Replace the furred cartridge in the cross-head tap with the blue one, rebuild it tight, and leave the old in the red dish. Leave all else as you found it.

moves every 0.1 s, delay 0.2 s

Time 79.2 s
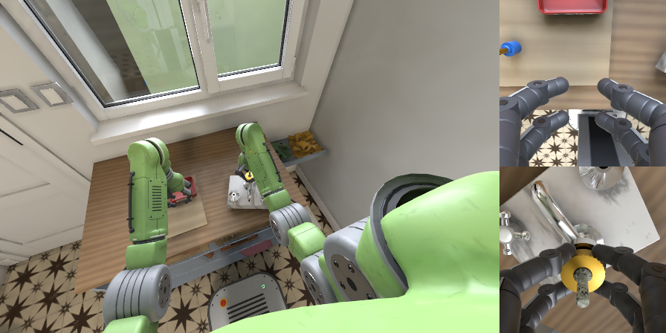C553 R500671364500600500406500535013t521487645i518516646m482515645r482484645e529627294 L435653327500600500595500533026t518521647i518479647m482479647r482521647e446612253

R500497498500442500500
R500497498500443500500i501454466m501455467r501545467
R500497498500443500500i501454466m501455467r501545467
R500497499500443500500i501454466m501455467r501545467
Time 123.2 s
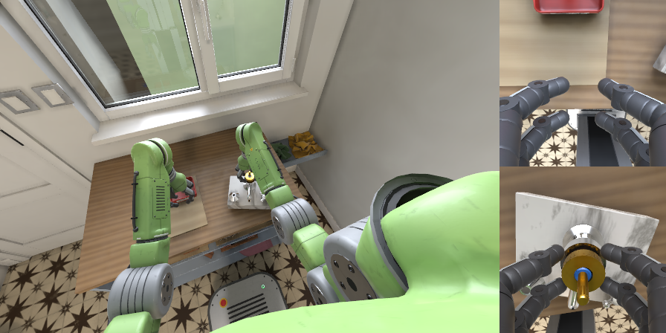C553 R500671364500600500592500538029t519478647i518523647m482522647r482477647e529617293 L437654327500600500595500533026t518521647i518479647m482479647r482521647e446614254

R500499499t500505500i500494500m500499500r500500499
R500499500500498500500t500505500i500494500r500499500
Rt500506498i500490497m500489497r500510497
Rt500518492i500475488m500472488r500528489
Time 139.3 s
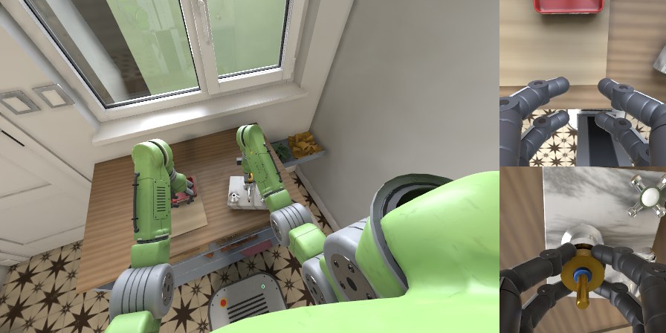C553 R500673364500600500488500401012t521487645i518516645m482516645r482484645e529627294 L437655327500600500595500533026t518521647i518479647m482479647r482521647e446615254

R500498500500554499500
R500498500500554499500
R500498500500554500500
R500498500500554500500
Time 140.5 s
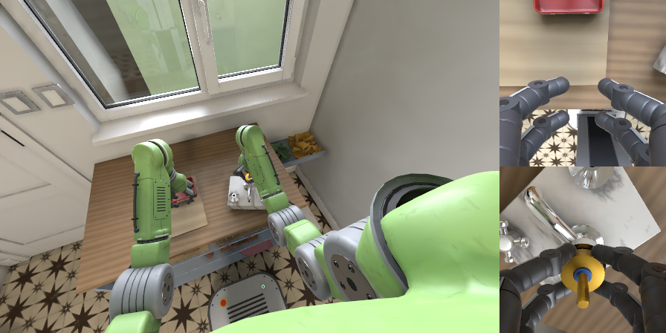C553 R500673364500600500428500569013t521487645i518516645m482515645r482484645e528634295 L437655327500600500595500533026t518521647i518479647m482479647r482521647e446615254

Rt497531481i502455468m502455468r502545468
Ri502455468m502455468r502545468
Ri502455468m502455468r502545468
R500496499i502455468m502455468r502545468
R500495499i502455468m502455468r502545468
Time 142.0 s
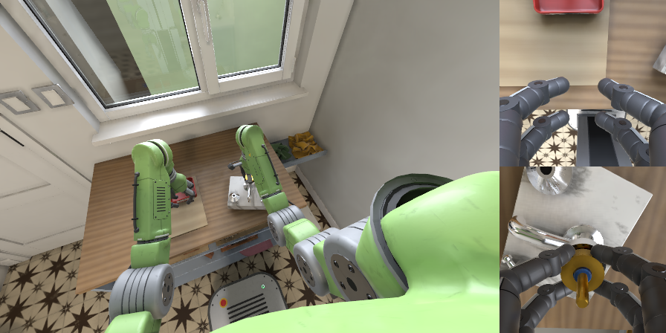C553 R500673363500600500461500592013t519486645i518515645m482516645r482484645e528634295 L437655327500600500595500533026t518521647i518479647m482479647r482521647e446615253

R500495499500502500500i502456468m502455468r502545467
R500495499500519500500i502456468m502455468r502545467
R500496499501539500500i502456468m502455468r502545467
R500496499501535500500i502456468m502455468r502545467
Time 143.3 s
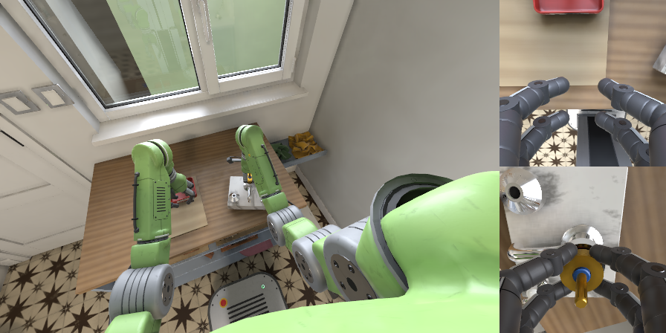C553 R500673364500600500499500600015t520484645i518515645m482518646r482481646e528635296 L437655327500600500595500533026t518521647i518479647m482479647r482521647e446615253

Rt499489501i500514501m500513501
R500501499500501500500t500498500i500504500m500504500r500496500
R500501499t500502500i500499500m500499500r500501500
hold
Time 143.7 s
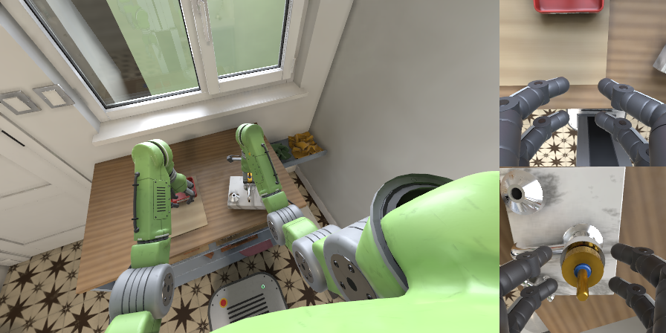C553 R500672364500600500501500600054t518465647i518535647m482535647r482465647e528635297 L437655328500600500595500533026t518521647i518479647m482479647r482521647e446615254

hold
Rt500501500
hold
R501500498
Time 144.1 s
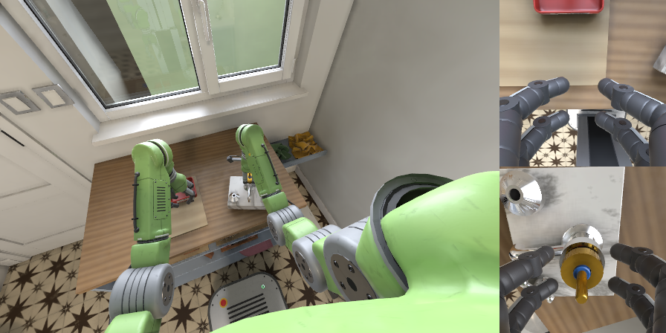C553 R500672364500600500501500600051t518467647i518533647m482533647r482467647e528635296 L437655327500600500595500533026t518521647i518479647m482479647r482521647e446615254

hold
R500500499
hold
hold
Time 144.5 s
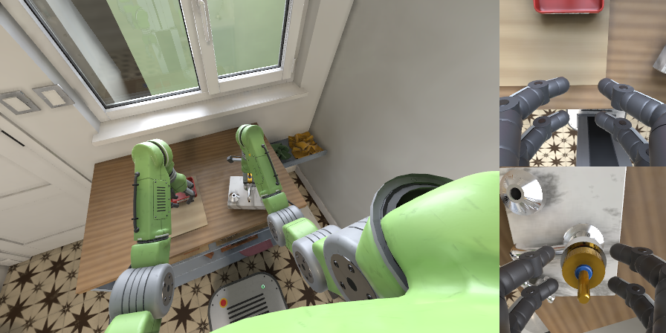C553 R500672364500600500501500600051t518467647i518533647m482533647r482467647e528635296 L437655327500600500595500533026t518521647i518479647m482479647r482521647e446615254

R500492499
R501483499
R501471499
R499463498
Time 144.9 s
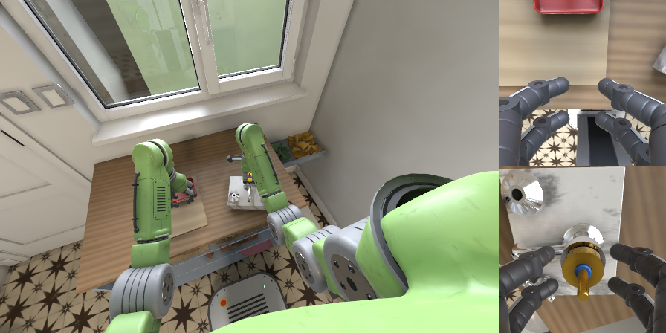C553 R500668364500600500501500600050t518467647i518533647m482533647r482467647e528634297 L437655327500600500595500533026t518521647i518479647m482479647r482521647e446615254

R490467489500499500500
R480478479500498500500
R472495472500497500500
R470509471500497500500
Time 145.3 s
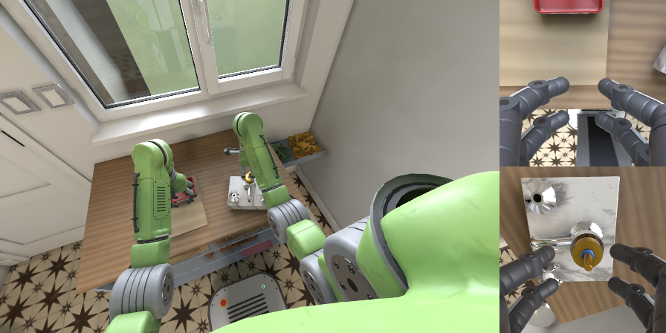C553 R496657360500600501500499600050t518467647i518533647m482533647r482467647e527623294 L437655327500600500595500533026t518521647i518479647m482479647r482521647e446615254

R472523473499497500500
R477532478499497500500
R485536485500497501500
R492535490500497501500
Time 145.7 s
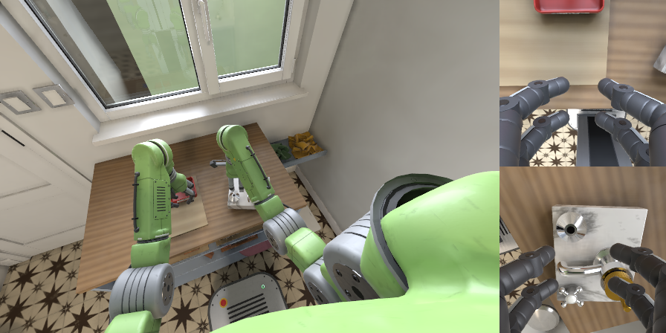C553 R484668348501600500495500600050t518467647i518533647m482533647r482467647e524630289 L437655328500600500595500533026t518521647i518479647m482479647r482521647e446615254

R497526495500497501500
R499517497500497501500
R500507499
hold
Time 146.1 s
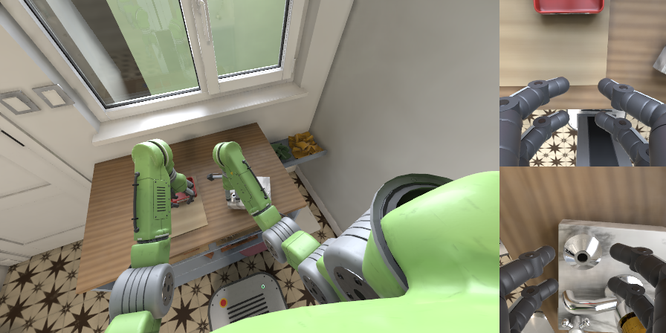C553 R482677347500600500491500600050t518467647i518533647m482533647r482467647e525636286 L437655327500600500595500533026t518521647i518479647m482479647r482521647e446615254

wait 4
R501500500
hold
hold
hold
R500508499
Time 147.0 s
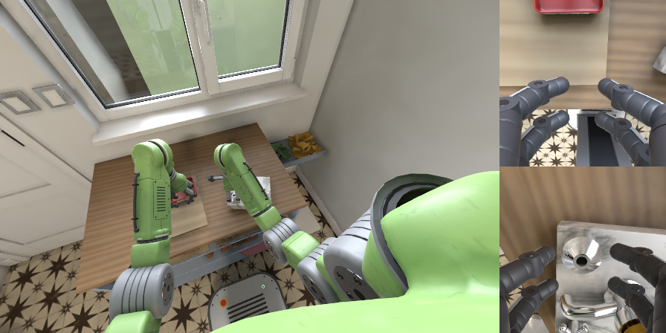C553 R482678347499600500490500600050t518467647i518533647m482533647r482467647e525637286 L437655327500600500595500533026t518521647i518479647m482479647r482521647e446615254

R501516498t500503500i500497500m500497500r500503500
R501519498t500505500i500495500m500495500r500505500
R500517499501500500500t500505500i500495500m500495500r500505500
R500514499t500505500i500495500m500495500r500505500
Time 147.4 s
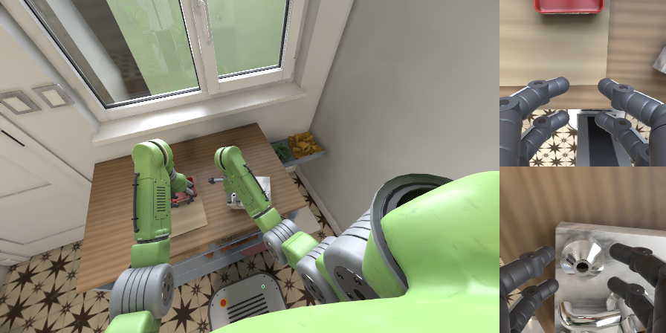C553 R483684347500600500490500600046t518469647i518531647m482531647r482469647e526638285 L437655328500600500595500533026t518521647i518479647m482479647r482521647e446615254

R500511499t500505500i500495500m500495500r500505500
R501506499t500505500i500495500m500495500r500505500
Rt500505500i500495500m500495500r500505500
Rt500499500i500495500m500498500r500501500
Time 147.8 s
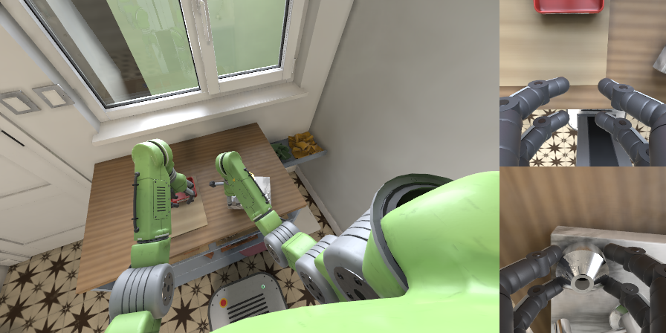C553 R482688347500600500490500600035t518475647i518526647m482526647r482474647e526639284 L437655327500600500595500533026t518521647i518479647m482479647r482521647e446615254

Rt500504499i500495499m500495499r500505499
Rt500508497i500489496m500489496r500511496
Rt500513496i500484494m500483494r500518494
Rt500513496i500483494
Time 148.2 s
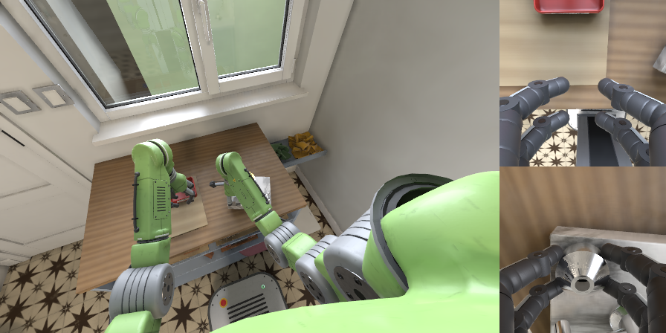C553 R483689347500600500490500600032t518476646i518524646m482523646r482476646e526639284 L437655328500600500595500533026t518521647i518479647m482479647r482521647e446615254

R500499499t500508498i500489497m500490497r500511497
Rm500490497
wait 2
R500491499
R500481499
R501467501
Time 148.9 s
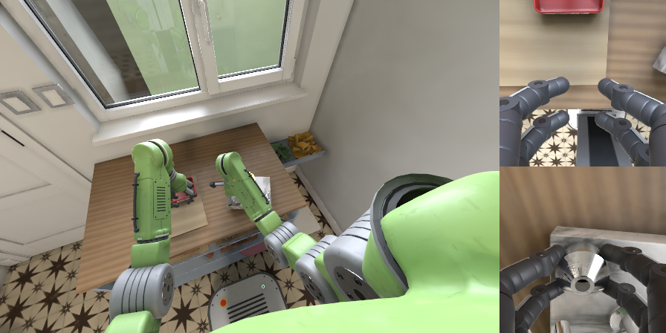C553 R483688347500600500490500600031t519477646i518524646m482523646r482476646e526639284 L437655327500600500595500533026t518521647i518479647m482479647r482521647e446615254

R503455502
R507448506t500510497i500486496m500487496r500514496
R511448510t500511496i500484495m500485495r500515495
R518452517t500512496r500516495
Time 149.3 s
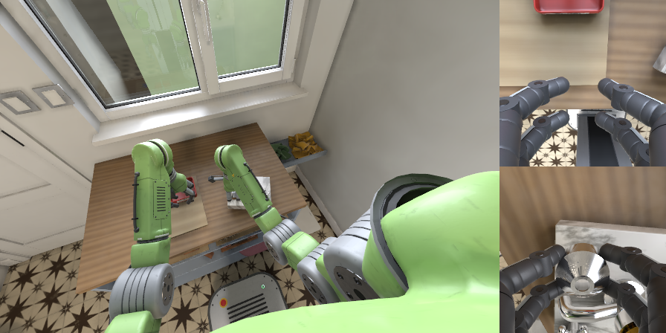C553 R484671348499600501490499600031t519477646i518524646m482523646r482476646e525634287 L437655327500600500595500533026t518521647i518479647m482479647r482521647e446615254

R525459524
R531475528m500485495
R533491530i500483494
R525504523
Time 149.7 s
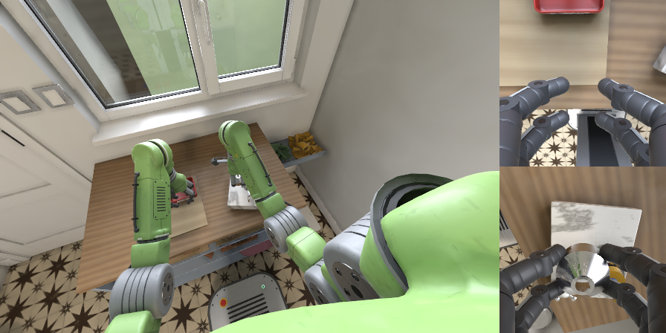C553 R491655356499600501490499600030t519477646i518524646m482523646r482477646e526621293 L437655328500600500595500533026t518521647i518479647m482479647r482521647e446615254

R514509513
R505508504
Re502482496
hold
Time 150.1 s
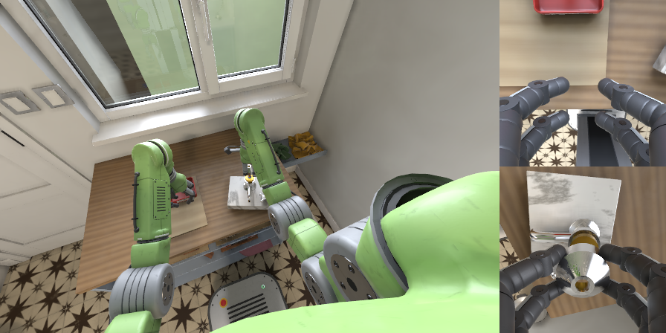C553 R500657364500600500490500600030t519477646i518523646m482523646r482477646e528622297 L437655327500600500595500533026t518521647i518479647m482479647r482521647e446615254

hold
Re501479496
hold
hold
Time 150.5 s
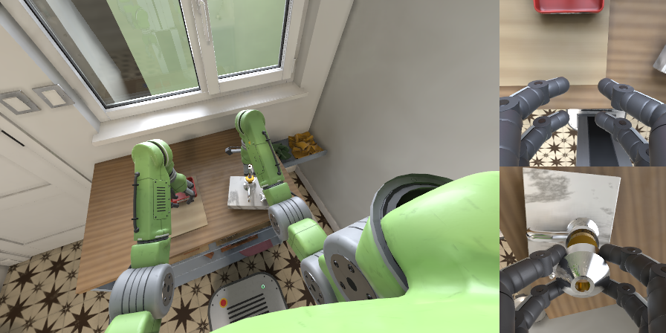C553 R500658364500600500490500600030t519477646i518523646m482523646r482477646e528622297 L437655327500600500595500533026t518521647i518479647m482479647r482521647e446615254

R501501499
R501505498
R501515498e501506499
R500523499e501507497
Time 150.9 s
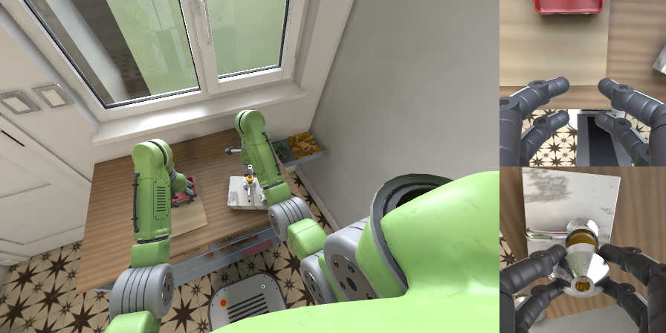C553 R500659364500600500490500600030t519477646i518523646m482523646r482477646e528623297 L437655327500600500595500533026t518521647i518479647m482479647r482521647e446615254

R500526499e501508495
R500523499e501510497 Le500499501
R501516499
R500510499i501484494m501485495r501516495
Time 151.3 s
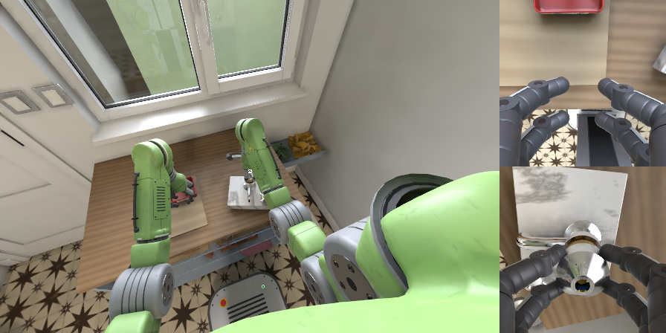C553 R500668364500600500490500600030t519477646i518523646m482523646r482477646e529626295 L437654327500600500595500532026t518521647i518479647m482479647r482521647e446614254

R500507499i501484494m501485495r501516495
R500506498i501484494m501485495r501516495
Ri501484495m501485496r501516495
Ri501484495m501485496r501516495
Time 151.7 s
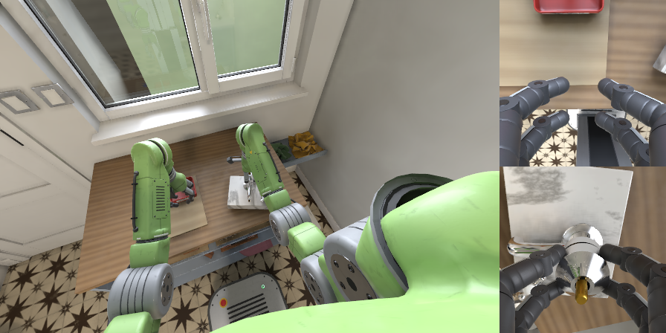C553 R500672364500600500491500600030t519477646i518524646m482523646r482477646e529628294 L437654327500600500595500532026t518521647i518479647m482479647r482521647e446614254

Rt499511497i501484495m501485496r501516495
Ri501484495m501485495r501516495
Rt499506498i501490497m501491497r501510497
Rt500501500i500498500m500498500r500502500
R501499499t500499500i500501500m500501500r500499500
Rt500499500i500501500m500501500r500498500
Rt500498500i500502500m500502500r500498500
Rt500498500i500502500m500502500r500498500
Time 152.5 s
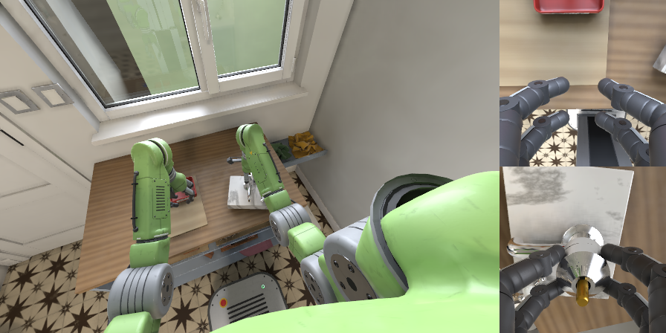C553 R500672364500600500490500600034t519476647i518525646m482525647r482475646e529628294 L437654327500600500595500533026t518521647i518479647m482479647r482521647e446614254

Rt500492500i500508500m500508500r500493500
Rt500492500i500507500
R500493499t500494500i500505500
R500484499
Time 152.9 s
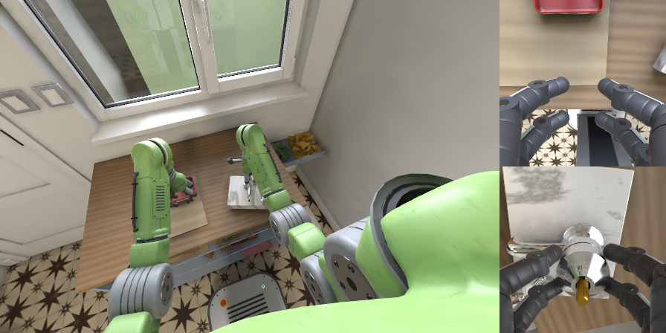C553 R500672364500600500490500600043t519471647i518530646m482529647r482471646e529628294 L437654327500600500595500533026t518521647i518479647m482479647r482521647e446614254

R500471499
R501462499t500502500i500499500m500498500r500501500
R509465491t500505500i500495500m500495500r500505500
R521477482
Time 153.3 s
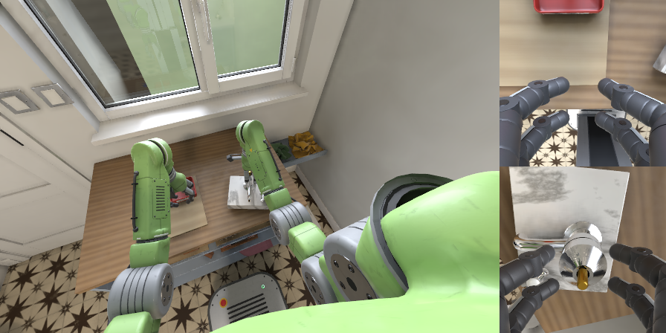C553 R500662364500600501490499600050t519467647i518533646m482533647r482468646e529623295 L437654327500600500595500533026t518521647i518479647m482479647r482521647e446614254

R531492474t500504500i500495500m500495500
R536504471t500503499i500495499m500495499r500504499
R534516472t500501500i500499500m500499500r500501500
R530526475
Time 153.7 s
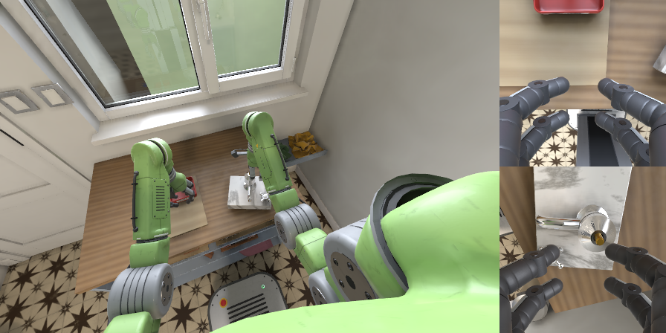C553 R510656356499600501490499600040t519472647i518528646m482528647r482472646e535621286 L437654327500600500595500533026t518521647i518479647m482479647r482521647e446614254

R522533482m500501501
R514535488499500499500
R507528494
R503519497
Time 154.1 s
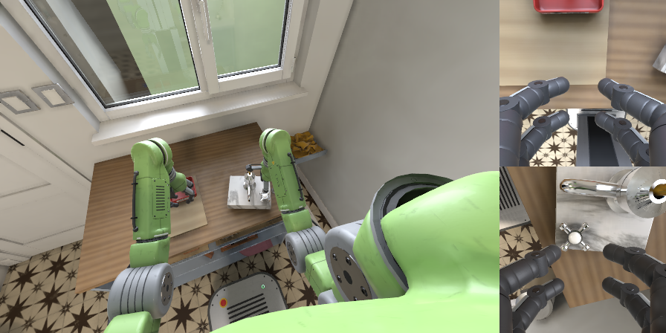C553 R520667348499600501490499600038t519473647i518527646m482527647r482473646e539630276 L437654328500600500595500533026t518521647i518479647m482479647r482521647e446614255

R501509498
hold
hold
hold
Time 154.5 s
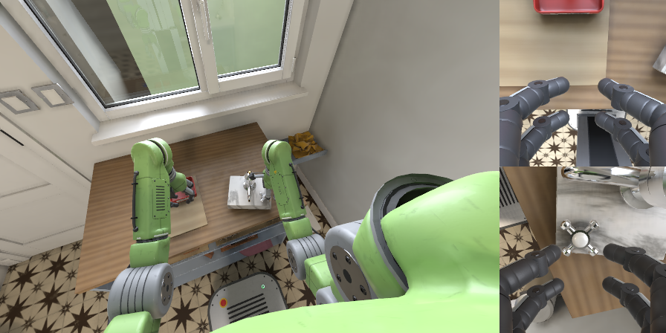C553 R522674347500600500490500600038t519473647i518527646m482527647r482473646e539633274 L437654328500600500595500533026t518521647i518479647m482479647r482521647e446614254

R500507498500502500500
R500516498500504500500t500503500i500498500m500496499r500502500
R501519498t500505500i500495500m500494499r500504500
R500518499m500494500r500504500
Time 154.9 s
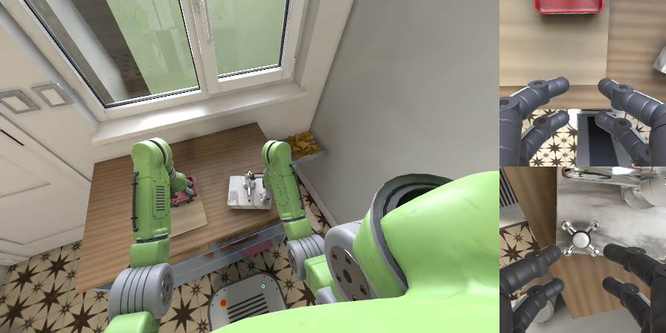C553 R522676347500600500492500600038t519473647i518527646m482527647r482473646e540635274 L437654328500600500595500533026t518521647i518479647m482479647r482521647e446614254

R500514499t500505500i500495500m500495500r500504500
R500511499t500505500i500495500m500496500r500504500
R500506499t500505500m500495500r500504500
Rt500502500i500496500m500495500r500504500
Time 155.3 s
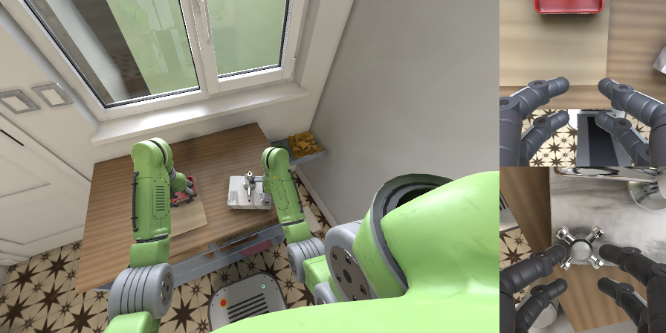C553 R522684346500600500494500600026t519480647i518521646m482521647r482478646e540637273 L437654328500600500595500533026t518521647i518479647m482479647r482521647e446614254

Rt500499500i500496500m500495500r500504500
Ri500495500m500495500r500504500
Ri500501500m500495500r500504500
Rm500495500r500504500
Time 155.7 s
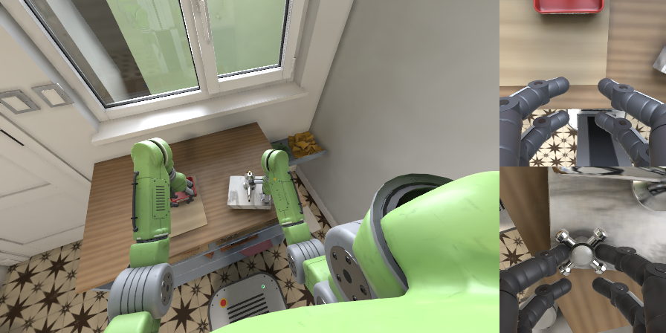C553 R522685346500600500494500600022t519480647i518518647m482516647r482482646e540637273 L437654328500600500595500533026t518521647i518479647m482479647r482521647e446614254

Rm500495500r500504500
Rm500495500r500504500
Rm500495500r500504500
Rm500495500r500504500
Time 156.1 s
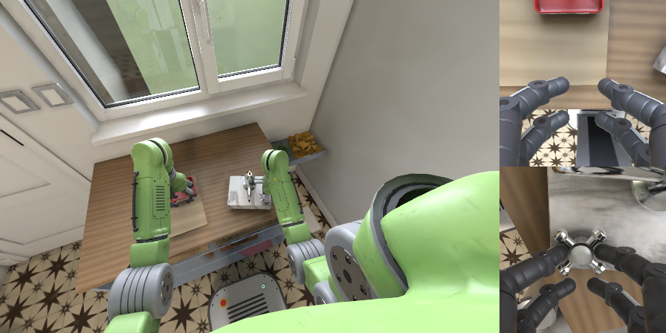C553 R522685346500600500494500600024t519479647i518519647m482510647r482486646e540637273 L437654328500600500595500533026t518521647i518479647m482479647r482521647e446614254

Rm500496500r500504500
Rr500504500
Rr500505500
Rr500505500
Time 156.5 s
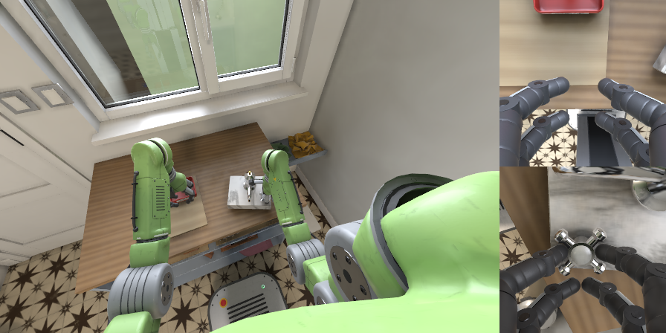C553 R522685346500600500494500600024t519479647i518520647m482505647r482490646e540637273 L437654328500600500595500533026t518521647i518479647m482479647r482521647e446614254

Rt500503499i500497499m500496498r500503499
Rt500507498i500490497m500489495r500509496
Rt500512496i500484494m500483491r500514492
Rt500512496i500483494m500482491r500516492
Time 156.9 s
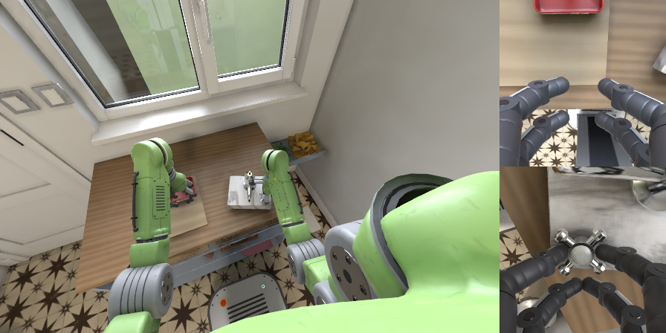C553 R522685346500600500494500600022t519480646i518519646m482505647r482492647e540637273 L437654328500600500595500533026t518521647i518479647m482479647r482521647e446614254

Rm500482491r500516492
hold
hold
R501490499
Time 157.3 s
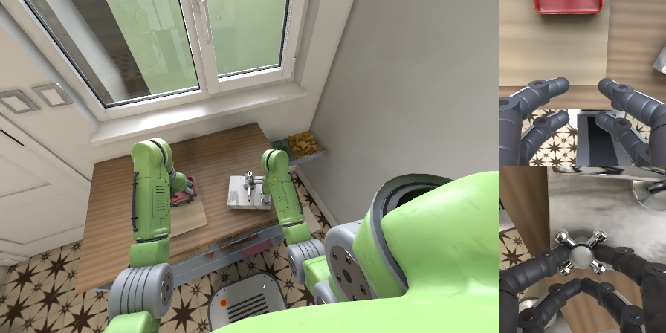C553 R522685346500600500494500600019t519482646i518517646m482504646r482493646e540637273 L437654328500600500595500533026t518521647i518479647m482479647r482521647e446614254

R500478499500499500500
R499466500500493500500
R497459501500487500500
R495454505500484500500
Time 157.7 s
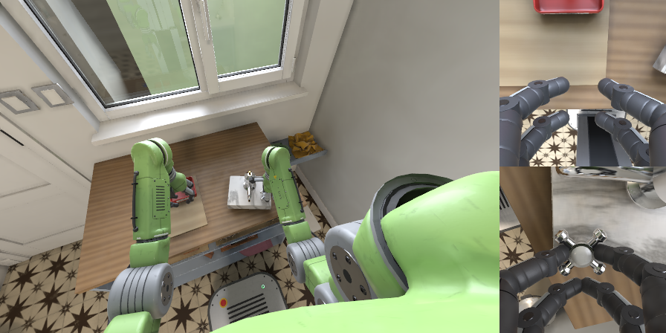C553 R522675347500600500487500599019t519482646i518517646m482504646r482493646e540635274 L437654328500600500595500533026t518521647i518479647m482479647r482521647e446614254

R491454509500484500500
R486457515499483500500
R481461521499483500500
R476470526500483500500
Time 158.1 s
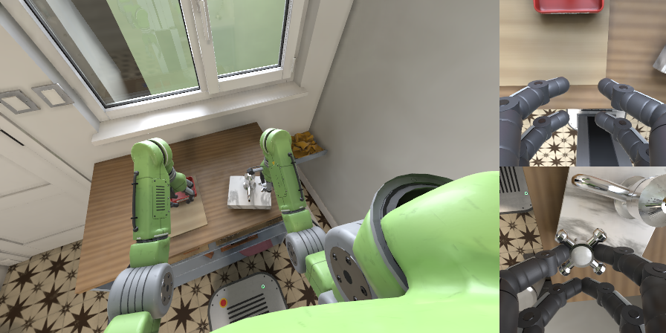C553 R517657352500600500464500593019t519482646i518517646m482504646r482493646e537623281 L437654328500600500595500533026t518521647i518479647m482479647r482521647e446614255

R473480529500484500500
R473493529500484500500
R476503526501484501500
R484509516501483501500
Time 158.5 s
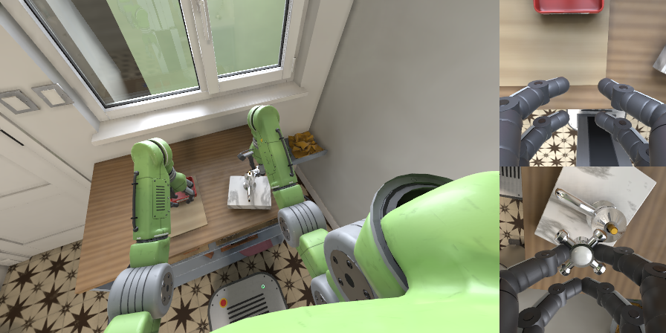C553 R508650362501600499446501584019t519482646i518517646m482504646r482493646e531614294 L437654328500600500595500532026t518521647i518479647m482479647r482521647e446614254

R493509507501484501500
R498506501501490501500
hold
hold
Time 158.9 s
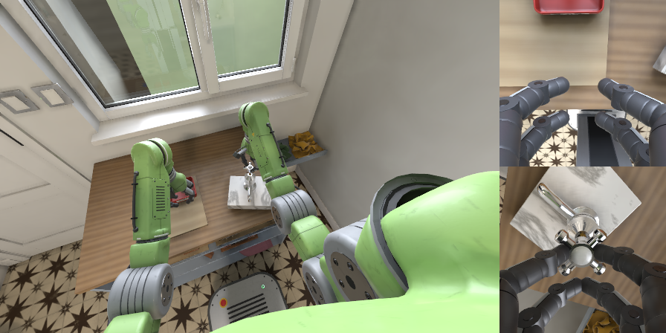C553 R503654367500600499430500571019t519482646i518517646m482504646r482493646e529615298 L437654327500600500595500533026t518521647i518479647m482479647r482521647e446614254

hold
hold
hold
R500500499
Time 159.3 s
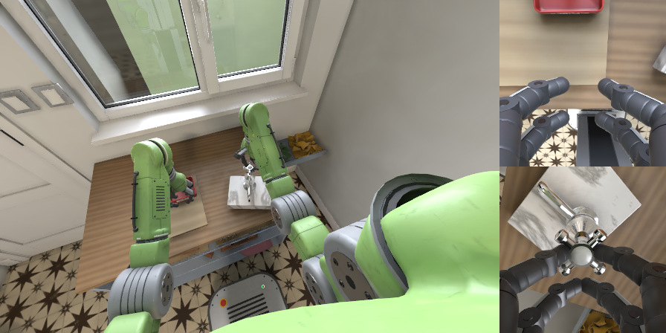C553 R503654367500600500429500571019t519482646i518517646m482504646r482493646e529616298 L437654327500600500595500533026t518521647i518479647m482479647r482521647e446614254

R500502498
R500507498e500502500
R500510499e500502499
R500511499
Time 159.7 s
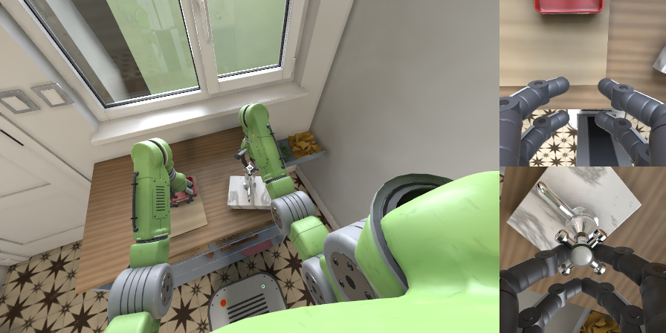C553 R503656367500600500430500571019t519482646i518517646m482504646r482493646e529616298 L437654327500600500595500533026t518521647i518479647m482479647r482521647e446614254

R501510499
hold
R501501499
hold
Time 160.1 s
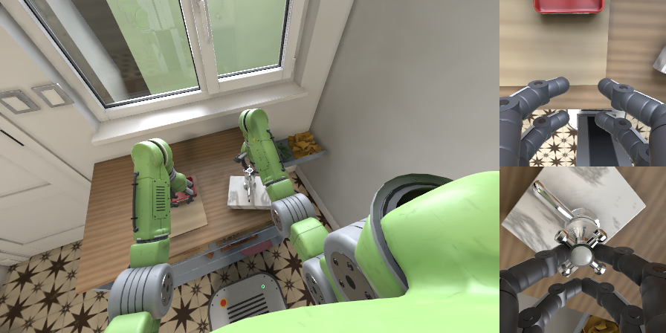C553 R503660367500600500429500571019t519482646i518517646m482504646r482493646e529618297 L437654327500600500595500532026t518521647i518479647m482479647r482521647e446614254

hold
Rt500509497i500489496m500487494r500512494
Rt500503499i500496499m500495498r500504498
Rt500499500i500501500m500501500r500499500
Ri500501500m500501500r500499500
Rt500498500i500502500m500502500r500499500
Rt500497500i500502500m500502500r500498500
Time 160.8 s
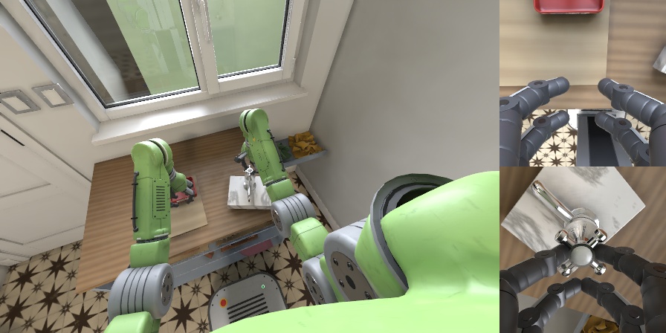C553 R503660367499600500430500571021t519481646i518518646m482505647r482491647e529618298 L437654328500600500595500533026t518521647i518479647m482479647r482521647e446614254

R500499499t500494500i500505500m500507500r500493500
Rt500489500i500511500m500518500r500483500
Rt500492500i500509500m500520500
Rt500497500i500504500r500488500
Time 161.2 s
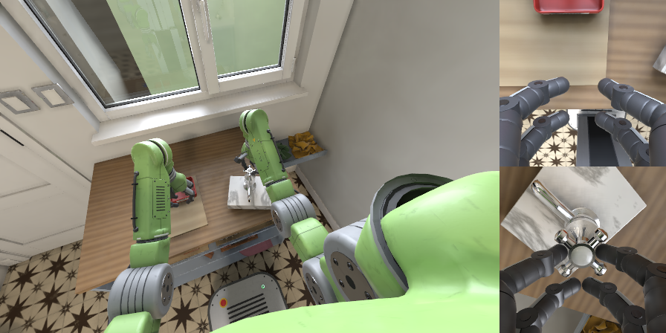C553 R503660367500600500430500571029t519476646i518522646m482509647r482487647e529618297 L437654327500600500595500533026t518521647i518479647m482479647r482521647e446614254

R500499499t500502500
hold
hold
R500495499
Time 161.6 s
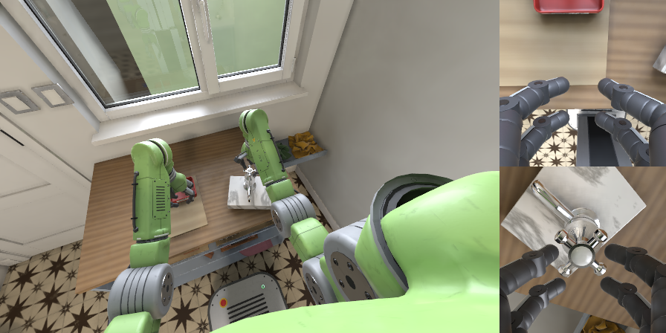C553 R503660367500600500430500571040t519472646i518528646m482527647r482473647e529618297 L437654327500600500595500533026t518521647i518479647m482479647r482521647e446614254

R500490498
R500484498
R502479499t500497500i500503500m500503500r500497500
R512477499t500492500i500508500m500509500r500491500
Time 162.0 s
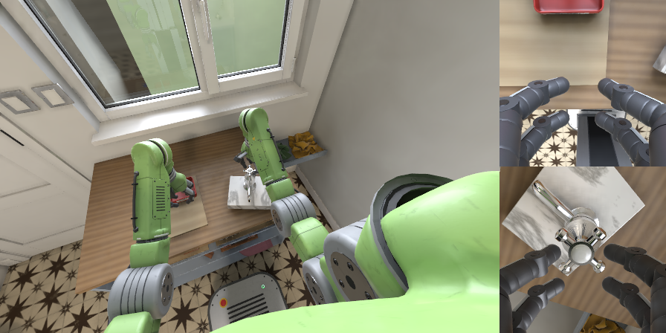C553 R503657367500600500430500571039t519473646i518527646m482527647r482473647e529616297 L437654327500600500595500533026t518521647i518479647m482479647r482521647e446614254

R525479498t500490500i500510500m500510500r500489500
R538485498
R545491498
R548496498
